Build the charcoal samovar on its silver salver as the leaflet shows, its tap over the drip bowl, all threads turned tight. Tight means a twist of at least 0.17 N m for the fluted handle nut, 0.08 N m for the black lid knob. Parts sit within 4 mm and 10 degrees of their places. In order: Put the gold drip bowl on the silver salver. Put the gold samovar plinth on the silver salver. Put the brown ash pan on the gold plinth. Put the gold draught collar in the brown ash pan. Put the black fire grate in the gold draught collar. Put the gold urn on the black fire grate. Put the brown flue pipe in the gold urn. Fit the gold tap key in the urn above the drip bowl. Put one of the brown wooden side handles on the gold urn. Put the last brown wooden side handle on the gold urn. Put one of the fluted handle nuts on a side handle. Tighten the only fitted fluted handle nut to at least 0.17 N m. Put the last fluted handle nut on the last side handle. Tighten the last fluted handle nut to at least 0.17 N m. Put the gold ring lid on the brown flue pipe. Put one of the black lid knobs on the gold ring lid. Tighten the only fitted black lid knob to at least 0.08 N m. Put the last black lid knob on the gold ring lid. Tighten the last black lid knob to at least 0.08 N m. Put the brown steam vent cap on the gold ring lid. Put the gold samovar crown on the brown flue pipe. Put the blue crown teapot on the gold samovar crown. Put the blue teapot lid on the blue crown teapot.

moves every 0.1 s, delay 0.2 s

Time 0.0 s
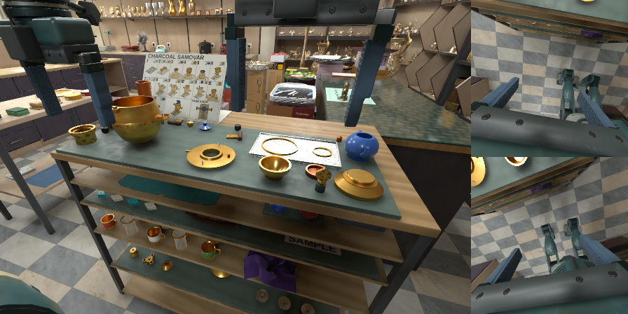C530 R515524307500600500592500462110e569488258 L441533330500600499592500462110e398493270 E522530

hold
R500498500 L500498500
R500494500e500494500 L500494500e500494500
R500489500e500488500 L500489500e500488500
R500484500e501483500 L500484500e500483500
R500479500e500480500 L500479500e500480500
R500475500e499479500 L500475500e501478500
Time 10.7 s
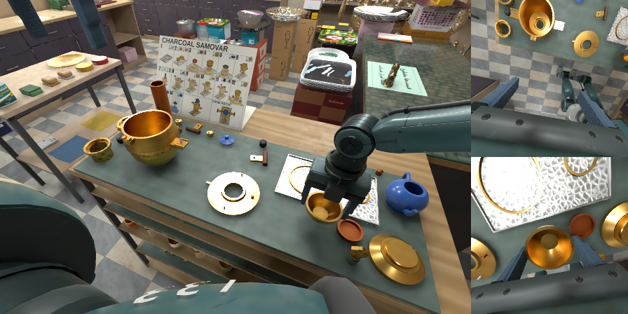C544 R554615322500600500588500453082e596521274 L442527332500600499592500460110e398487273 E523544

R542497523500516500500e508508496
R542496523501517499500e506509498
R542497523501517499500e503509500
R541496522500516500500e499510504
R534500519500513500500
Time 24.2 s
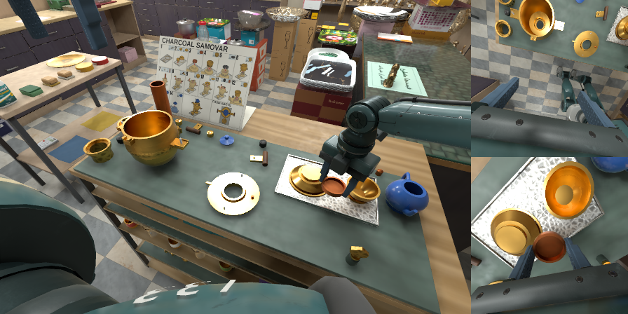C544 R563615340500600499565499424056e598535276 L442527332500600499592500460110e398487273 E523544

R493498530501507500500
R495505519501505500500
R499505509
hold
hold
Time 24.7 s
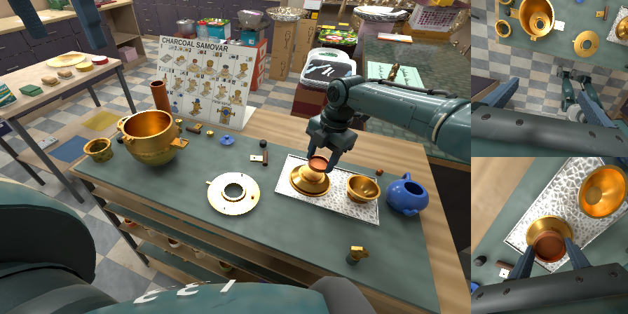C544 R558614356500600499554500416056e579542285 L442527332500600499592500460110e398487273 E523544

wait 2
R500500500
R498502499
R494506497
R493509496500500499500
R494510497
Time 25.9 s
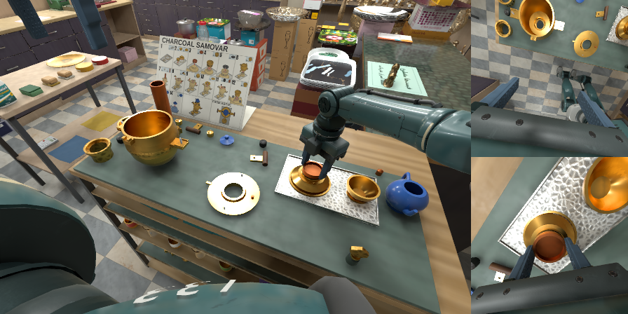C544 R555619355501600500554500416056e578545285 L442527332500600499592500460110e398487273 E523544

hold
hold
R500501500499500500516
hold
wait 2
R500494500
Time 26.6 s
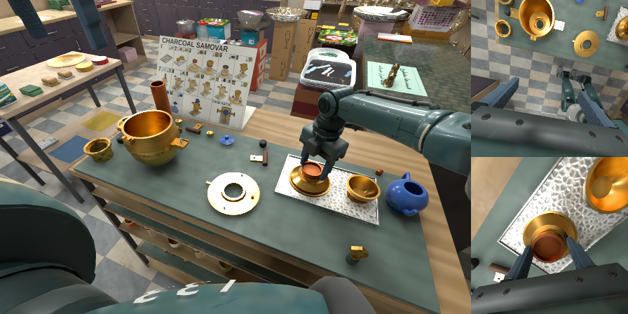C544 R555619355500600499554499416068e577546286 L442527332500600499592500460110e398488273 E523544

R500481500e503486500
R503471494e513476495
R508469482e528470488
R514471472500500500500
R519475464
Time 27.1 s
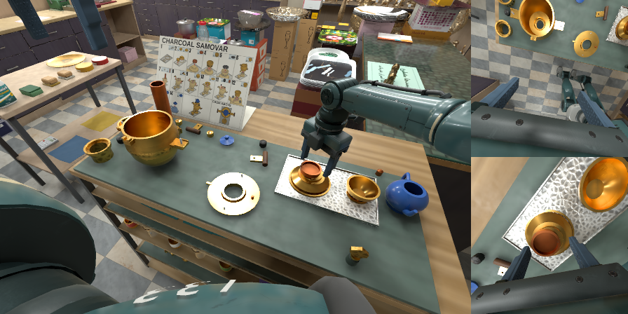C544 R555612354500600499554499416072e580540285 L442527332500600499592500460110e398488273 E523544

R520478460
R520478459
R520478459
R520478459e531480465
R520478459e528482463
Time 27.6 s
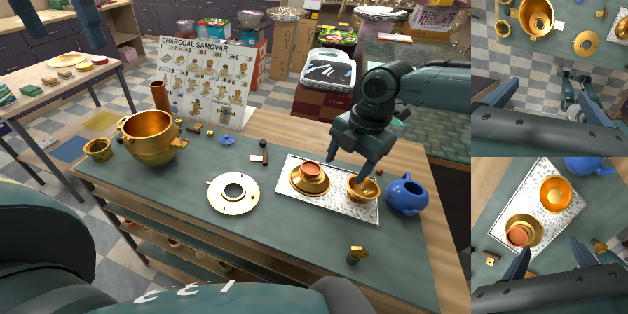C544 R565598334501600500554500416072e602525271 L442527332500600499592500460110e398487273 E523544

R520478458e527486461
R520479458e525489459
R521479459e522491458
R521479459e520494456
R520478459e519497454
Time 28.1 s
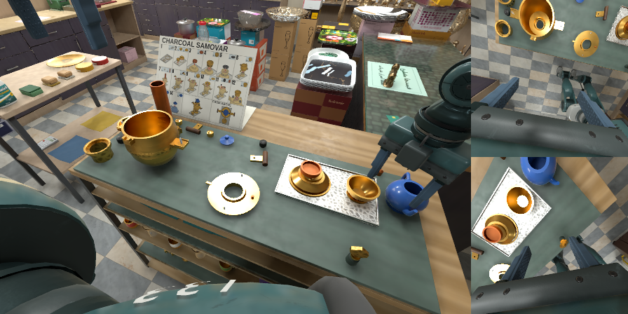C544 R576586312500600500554500416072e618517250 L442527332500600499592500460110e398487273 E523544

R520478459500500500500e516501454
R520479459e514504452
R521479458e511508453
R521478458e509511453
R518481463
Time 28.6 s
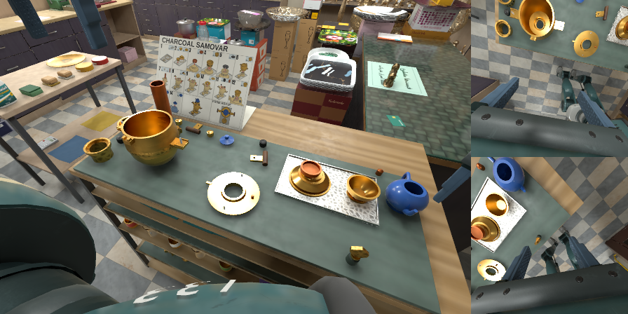C544 R588574289500600501554500416072e627516225 L442527332500600499592500460110e398487273 E523544

R514485471499500501500
R510490482
R505496493
hold
R500500500
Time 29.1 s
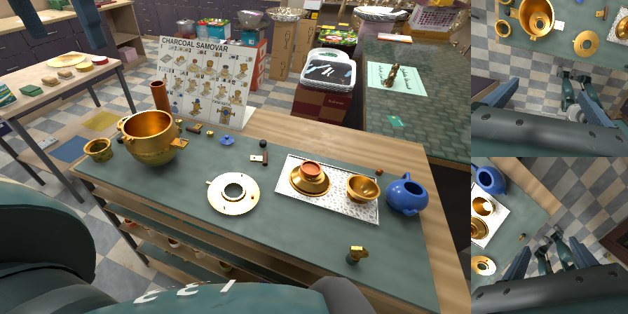C544 R596565272500600501554501416072e630522205 L442527332500600499592500460110e398488273 E523544

hold
B499501498
B498505493
B497510485
B496516477
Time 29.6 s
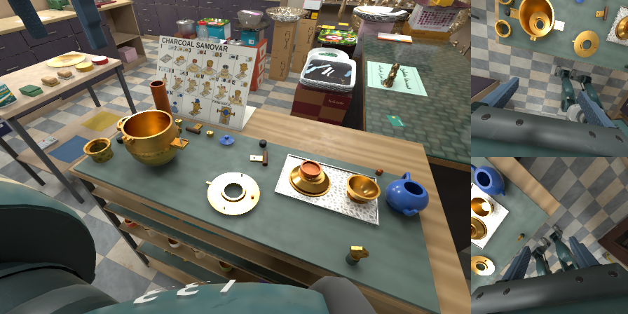C544 R597565271500600500554500416072e630522205 L442527332500600499592500460110e398487273 E523544

B495521469
B494526463
B494529458
B493532453
B493534450
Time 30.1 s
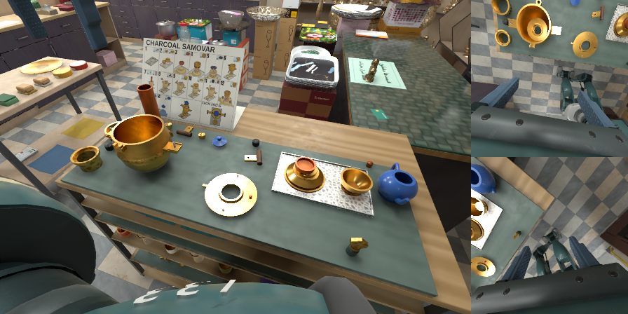C544 R597565271500600500554500416072e630522205 L442527332500600499592500460110e398487273 E523544

B492535449
B492536448
B492535448
B493534451
B493532454
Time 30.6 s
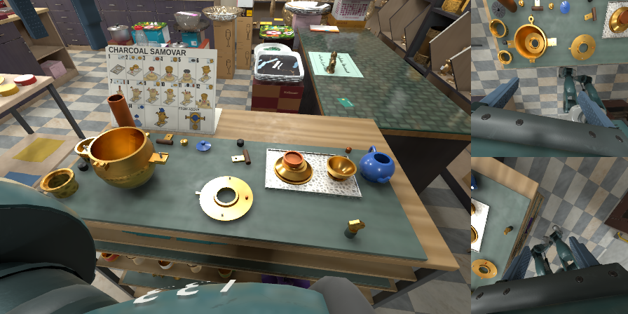C544 R597565271500600500554500416072e631523205 L442527332500600499592500460110e398487273 E523544

B494528458
B495524463
B495520470
B496516477
B497511485
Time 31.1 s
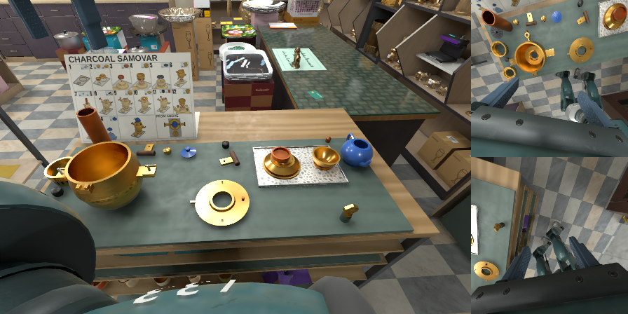C544 R597565271500600500554500416072e631523205 L442527332500600499592500460110e399487273 E523544

B499505493
hold
hold
hold
hold
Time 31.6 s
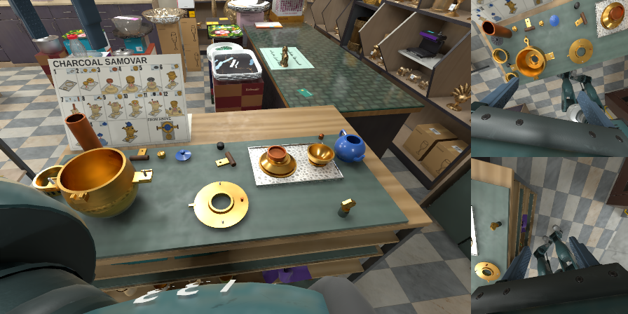C544 R597565271500600500554500416072e631522205 L442527332500600499592500460110e399487273 E523544

hold
hold
hold
L500501501
L500503504500501500500e498503505
L500506509500502500500e496508512
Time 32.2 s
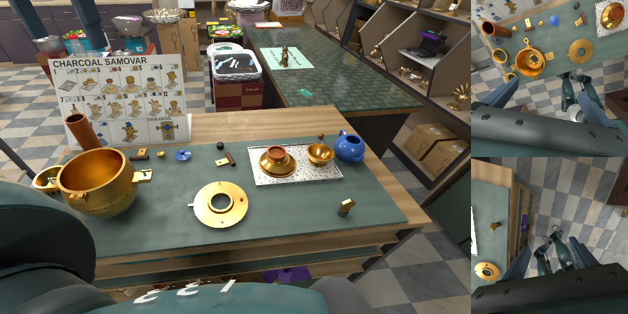C544 R597565271500600500554500416072e631522205 L442527332500600499592500460110e398487273 E523544

L499510514500503501500e494514519
L498514519501503500500e492520525
L497518524501502499500e490526528
L493522527501501498500e488532529
L488526529502499498500e487539527
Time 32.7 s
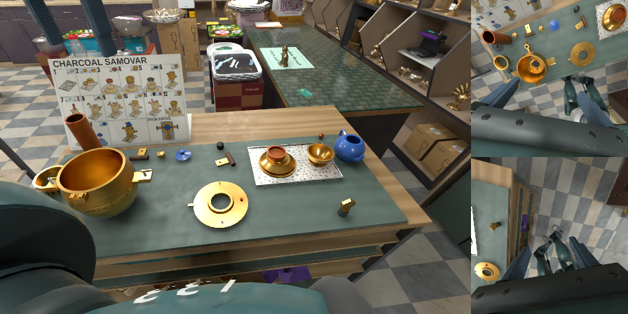C544 R597565271500600500554500416072e630523205 L442532339500600500590500456110e396493281 E523544

L482530529502496497500e485546523
L475534527502493496500e485550518
L466537524501489497500e484552509
L457540519500485498500e485552502
L450541512500482499500e484550492
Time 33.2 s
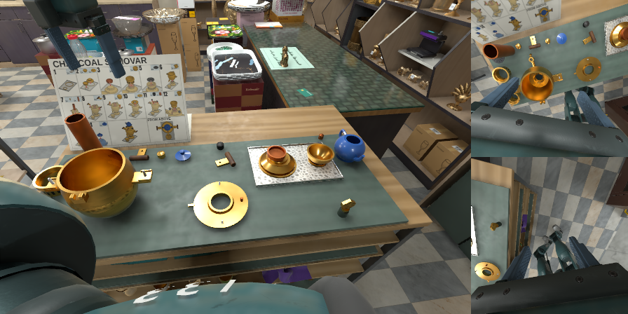C544 R597565271500600500554500416072e631522205 L432549355505600503593496463110e388516294 E523544

L445541504500481500500e485545486
L442539496499480501500e487541482
L443535489497481502500e489534479
L448530485497482503500e491525478
L455524483497485504500e493518480
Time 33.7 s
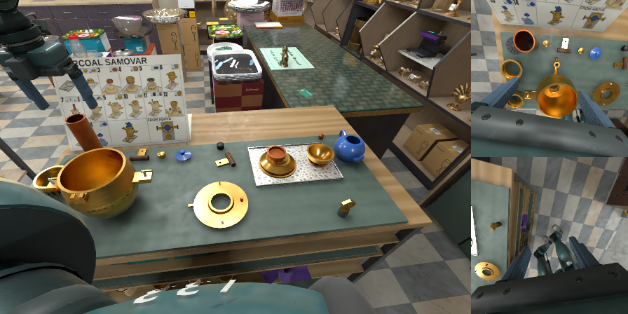C544 R597565271500600500554500416072e631523205 L402571358506600504600495498110e381543290 E523544

L466516485498489503500e495513483
L479509489499492502500
L491504494
L498501499
hold
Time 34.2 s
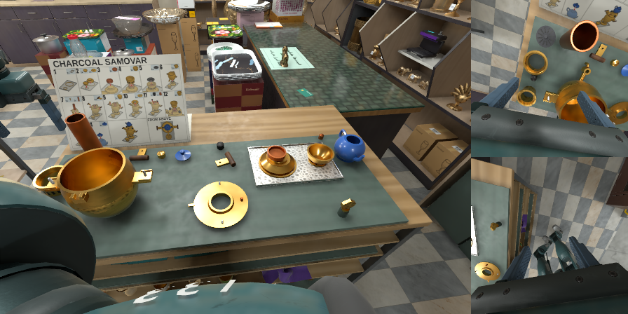C544 R597565271500600500554500416072e631522205 L383581350501600500598499521110e377552280 E523544

hold
hold
L495513500499498500492
L489527500499495501500
L484537499500493501500
L482542499500493500500
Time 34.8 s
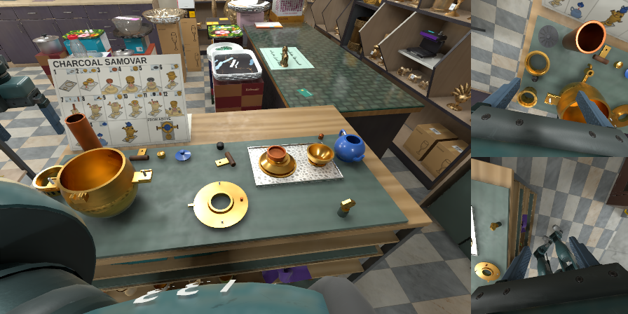C544 R597565271500600500554500416072e630522205 L381585350500600499597500523102e377553279 E523544

L482545499500493500500e499506493
L483544500501493500500e499504495
L488537500501495500500e501509497
L494527499500497500500
L498514500
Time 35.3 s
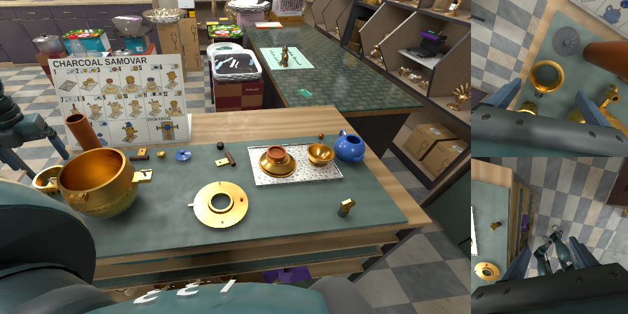C544 R597565271500600500554500416072e631522205 L372608350500600499593500536102e376556275 E523544

hold
hold
hold
L500508499
L500517498
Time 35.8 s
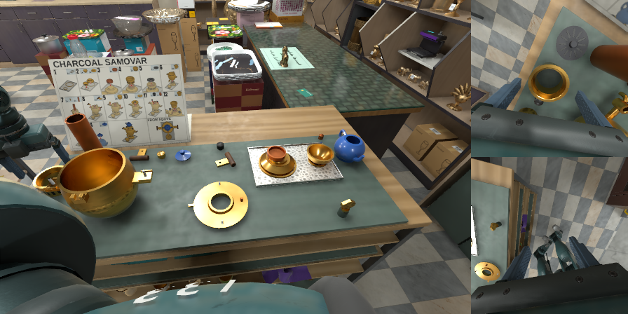C544 R597565271500600500554500416072e631523205 L371613350500600500593500538102e377559275 E523544

L500519499
L500516500
L500510500
hold
hold
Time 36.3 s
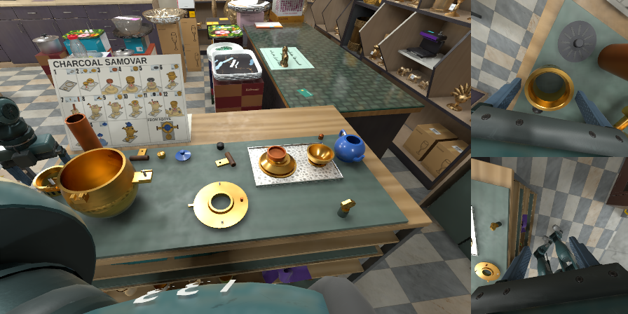C544 R597565271500600500554500416072e631523205 L371621350500600499593500538102e377560275 E523544

hold
L500500500500500500460
L500500500500500500460
L500500500500500500460
L500500500500500500460
L500500500500500500490
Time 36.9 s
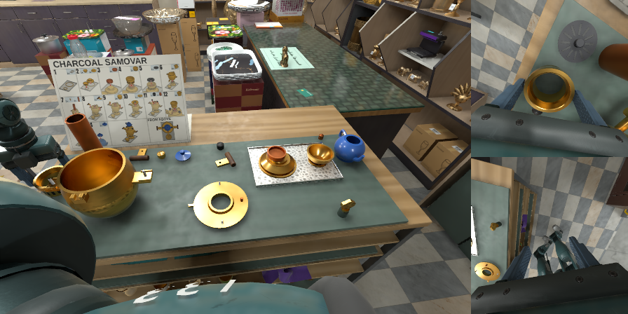C544 R597565271500600500554500416072e631523205 L371622350500600499593500538086e377560275 E523544

L500500500501500500490
L500492500501500500490
L500478500500500500500
L501466500
L501459500
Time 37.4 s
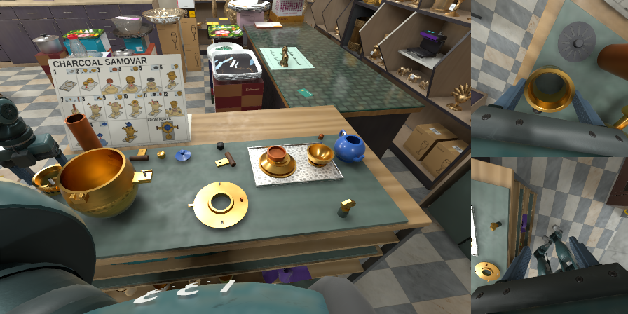C544 R597565271500600500554500416072e631523205 L371619349500600500593500538085e377560274 E523544

L501457500
L500457501
L502458501
L505458501
L512459502500502500500
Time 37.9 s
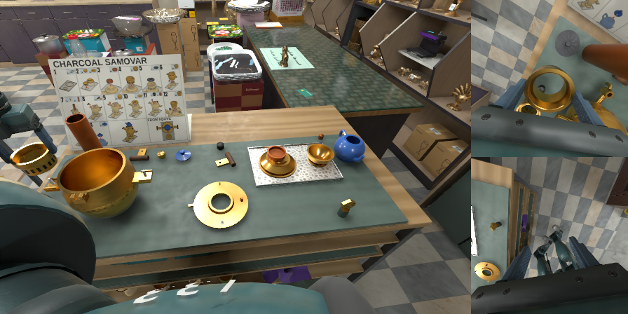C544 R597565271500600500554500416072e631523205 L371597349500600500593500537085e377558275 E523544

L520462504500504500500
L529467506500505500500
L536475507500506500500
L536482506500506500500
L532488505500505500500
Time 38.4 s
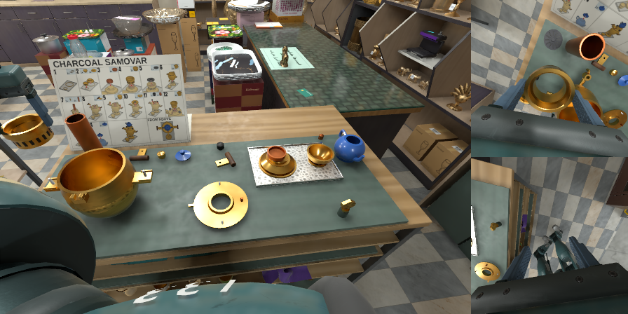C544 R597565271500600500554500416072e631523205 L382577351499600500595500531085e378553281 E523544

L522493504500504499500
L509497502
hold
hold
hold
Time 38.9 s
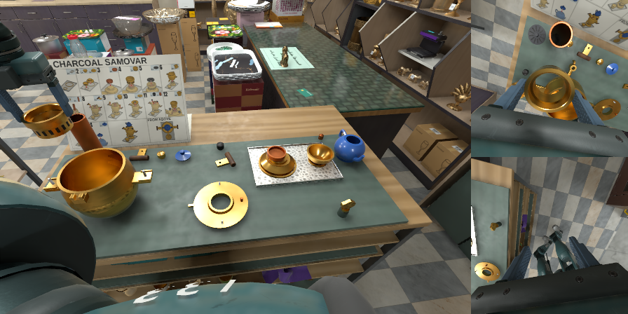C544 R597565271500600500554500416072e631523205 L394572353500600500597500525085e379547286 E523544

L501500500
hold
L502501500
L503501500
L504501500500501500500
L505502500
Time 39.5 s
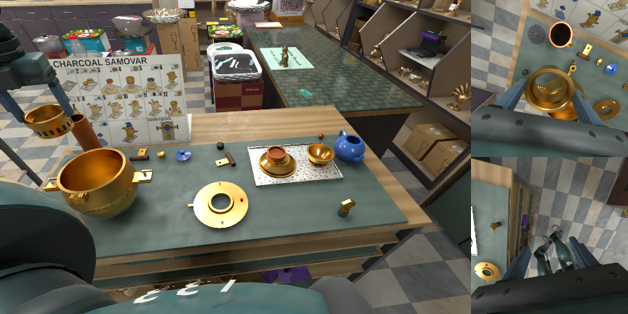C544 R597565271500600500554500416072e631523205 L394573353500600500597500525085e379548286 E523544

L506503501500501500500
L507503501e502503503
L509502501500501500500e502505503
L510502501500502500500e502504503
L510503501e502504503
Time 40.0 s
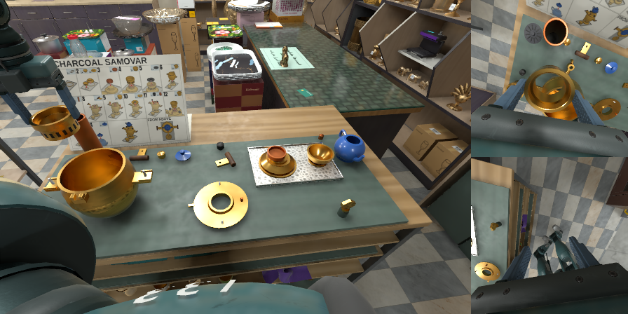C544 R597565271500600500554500416072e631522205 L397574354500600500597500523085e379548286 E523544

L511503501500502500500e502505503
L512503502500502500500e503503506
L513503502500502500500e503502506
L514502502500502500500e503501506
L515501502500503500500e503500506
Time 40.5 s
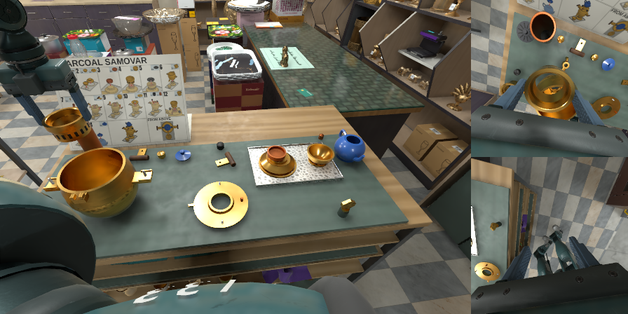C544 R597565271500600500554500416072e631522205 L403576354500600500598501520085e380550289 E523544

L515501502500503500500e502499504
L515500502500502500500e502499504
L514500502500502499500e502499504
L513499502500503499500e503502505
L513499501500503500500e504502507
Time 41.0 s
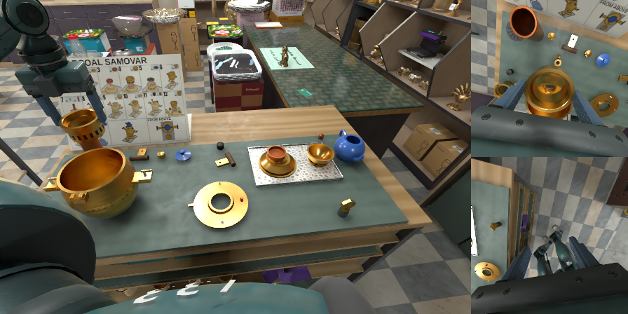C544 R597565271500600500554500416072e631522205 L411577355499600500599501516085e382550292 E523544

L515498501500503500500e505504508
L516497502500503500500e505503508
L515497502500503500500e504499507
L514496501500503500500e504498507
L514496500500503500500e503495506
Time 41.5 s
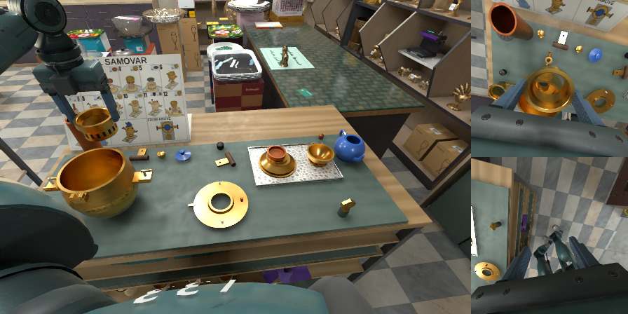C544 R597565271500600500554500416072e631522205 L418577356500600500599501510085e385551296 E523544

L513496500501503500500e502494504
L511495500e502495504
L510495500500502499500e502495504
L509495500e502496504
L507496500500502500500e502495504
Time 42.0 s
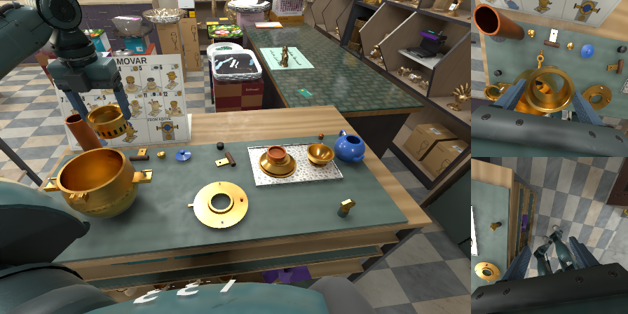C544 R597565271500600500554500416072e631522205 L425575356499600500600501506085e386549299 E523544

L507496500e502495504
L506496500500501500500e501494503
L505496500500501500500e501494503
L503496499
L503497499
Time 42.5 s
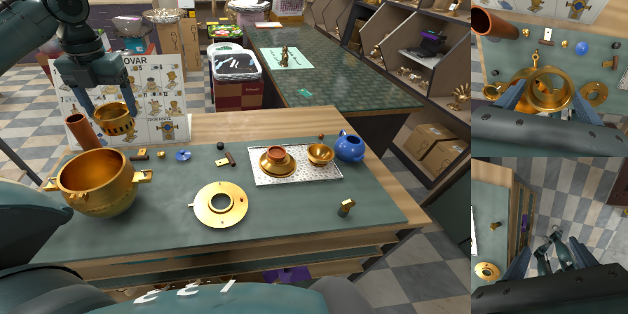C544 R597565271500600500554500416072e631522205 L429573356500600500600500502085e387546301 E523544

L502498499500501500500
hold
L501499500
hold
hold
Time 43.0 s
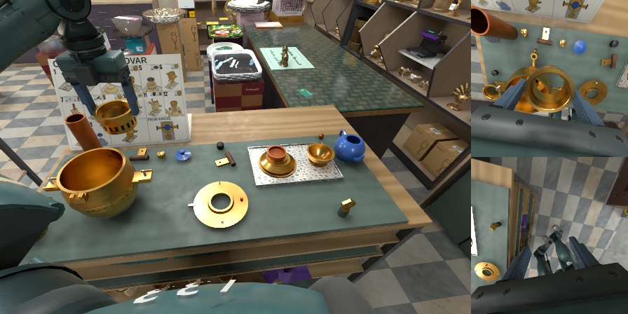C544 R597565271500600500554500416072e631522205 L431572356500600500600500501085e388545302 E523544

L514503502500502500500e505499508
L530507504500505500500
L541510506500507500500
L546512507500508500500
L548512508500509500500
L549512508500509500500e531504526
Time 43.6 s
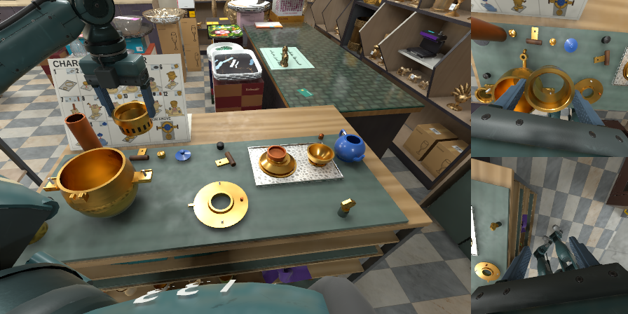C544 R597565271500600500554500416072e631522205 L442575358500600500600500495085e393546308 E523544

L549512507500509500500e530499523
L549512507501509499500
L549512507501509499500
L548512507500508500500
L549513507500508500500
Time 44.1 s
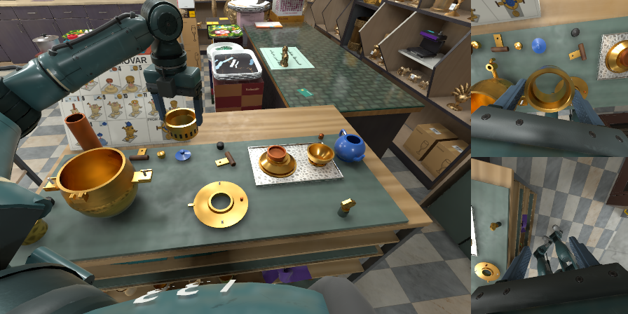C544 R597565271500600500554500416072e630522205 L469582362500600500597500478085e410549322 E523544

L549512508500509500500
L549512508500509500500
L548512507501509500500
L548512507501509500500
L548512508500509500500e546499503
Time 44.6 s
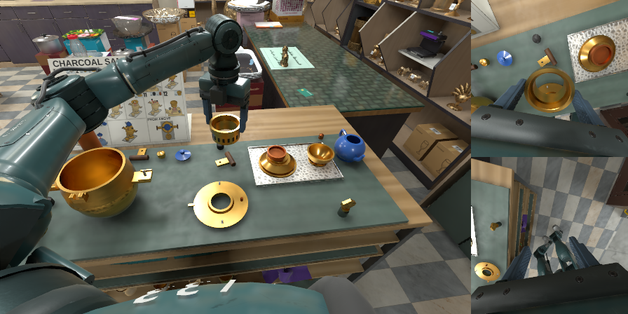C544 R597565271500600500554500416072e630522205 L496589367500600499592500462085e434552331 E523544

L548511508500509500500e548496500
L548511508501508500500e551495497
L549512507501508499500
L546512507501508499500
L533513506501507500500
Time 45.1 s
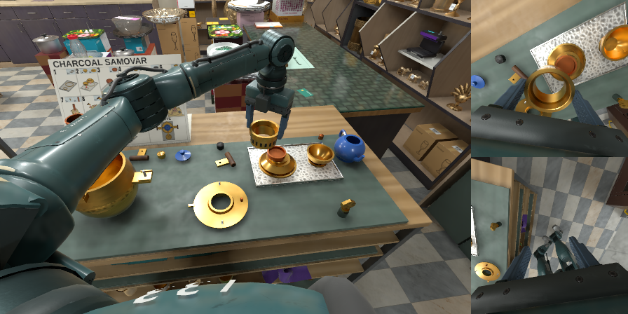C544 R597565271500600500554500416072e631522205 L523597371499600499585500447085e461552332 E523544

L520514504501504500500
L508509503
hold
L500499500
hold
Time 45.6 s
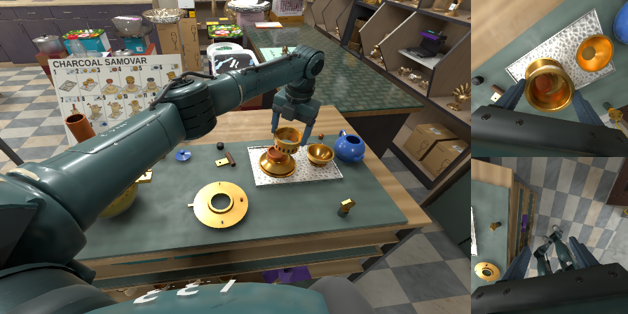C544 R597565271500600500554500416072e630523205 L539604373499600500579500439085e481552327 E523544

hold
hold
L494501497
L489504495
L489506495499500500500
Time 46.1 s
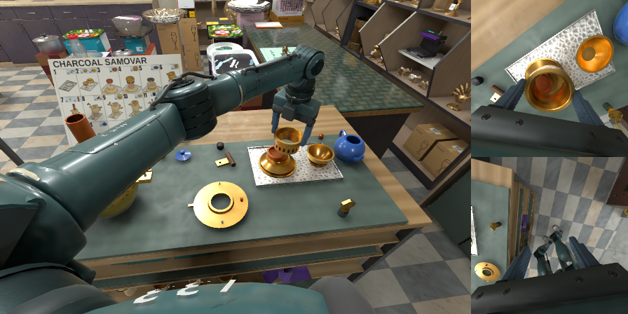C544 R597565271500600500554500416072e630523205 L539604373500600500579500439085e481552327 E523544

L493507495
L497510497
L499514500
L499516500
L500518500
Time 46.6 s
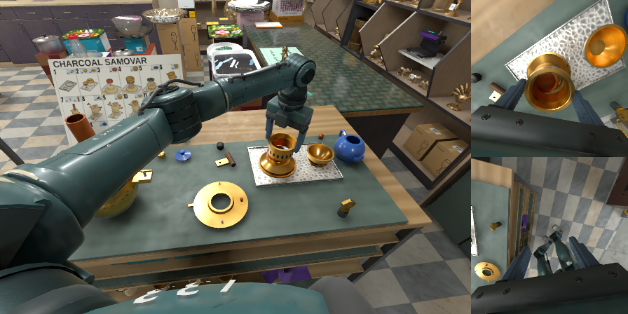C544 R597565271500600500554500416072e630523205 L535609371500600499579500439085e474555329 E523544

L499519500499500500500
hold
hold
hold
L497507500
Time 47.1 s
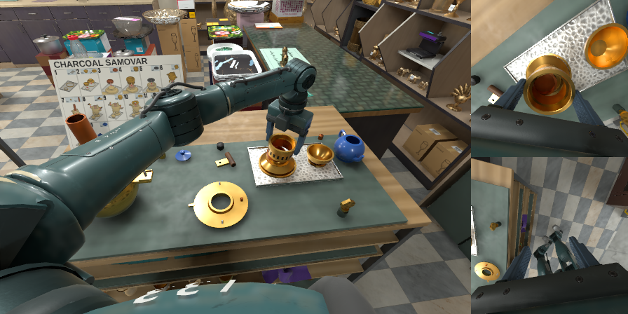C544 R597565271500600500554500416072e631523205 L536611372499600501579501438085e475557329 E523544

L497500500
L498492501
L501485502
L506483507
L509488511
L507494508
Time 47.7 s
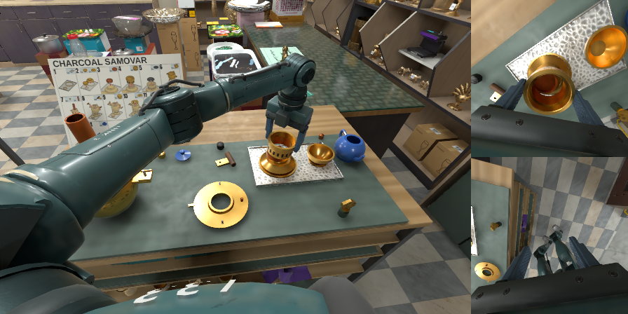C544 R597565271500600500554500416072e631522205 L535607372500600499579500439085e475555328 E523544

L502498502
hold
hold
L496502496
L492504491
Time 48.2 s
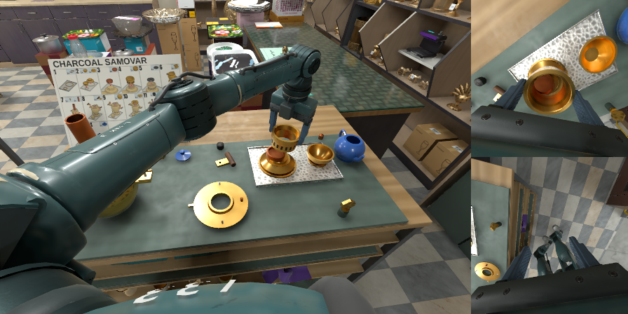C544 R597565271500600500554500416072e631522205 L538604375500600500579500439085e481552327 E523544

L491506491
L494508494e489503504
L497511497
L499514499
L500516499
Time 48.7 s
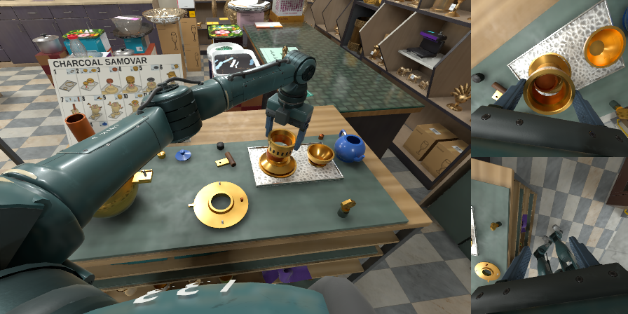C544 R597565271500600500554500416072e631523205 L534607371499600500579500439085e473555329 E523544

L500514500
L500515500
hold
hold
hold
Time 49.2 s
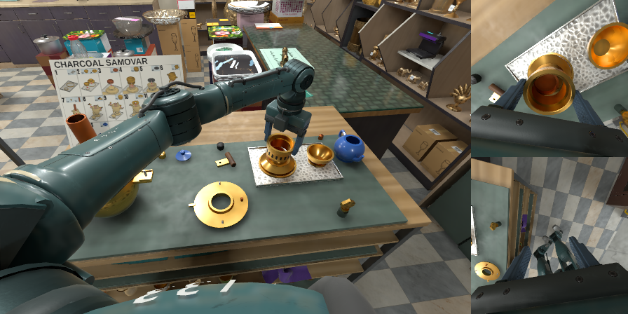C544 R597565272500600500554500416072e631523206 L534611372499600501579502439085e474556329 E523544

L499507499
L500499500
L500492500
L502485502
L506483507
